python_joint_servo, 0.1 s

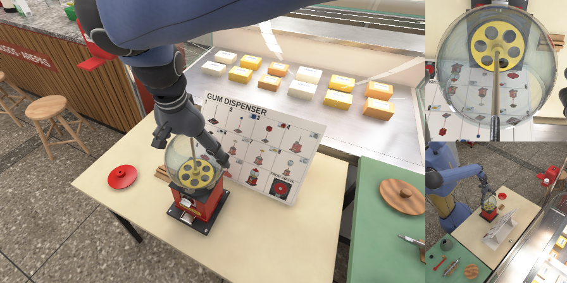R joints 135 27 -120 123 -66 18 106, 659 -101 295, 19 -6 -98, 25 97 0, 152, tips 0 -93 176, 15 92 177, -15 93 177. Torso joints 578. Base. Camera 328 -245 709, 65 18 -74, 24 -97 -2
arm.servo_j([2.356, 0.471, -2.094, 2.155, -1.155, 0.308, 1.848])
arm.gripper.move(0.152)
arm.move_thumb(0.000, -0.093, 0.176)
arm.move_index(0.015, 0.092, 0.177)
arm.move_middle(-0.015, 0.093, 0.177)
torso.move(0.578)
base.move(0.000, 0.000, 0.000)

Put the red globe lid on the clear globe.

arm.servo_j([2.396, 0.466, -2.082, 2.136, -1.168, 0.364, 1.835])
arm.gripper.move(0.147)
arm.move_thumb(0.000, -0.086, 0.177)
arm.move_index(0.015, 0.081, 0.178)
arm.move_middle(-0.015, 0.083, 0.178)
